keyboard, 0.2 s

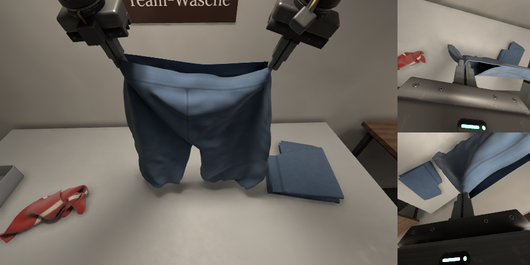R 174 173 428, -16 93 32, -93 -25 25, 2. L -180 172 435, 11 93 36, 99 -10 -4, 2. Base. Head 0 42. Camera 706, 0 67 74, 100 0 0

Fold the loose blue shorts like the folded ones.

R> d8 s12 k1 e3 j1 x2 L> d12 f1 w12 i2 e4 x1
